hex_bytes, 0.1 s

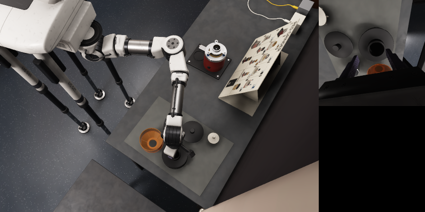R -30 1214 290, 1 100 0, -44 1 -90, 73. Base. Camera 1324, -8 92 38, 100 8 0

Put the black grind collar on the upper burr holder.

80582682480180680A553800800800
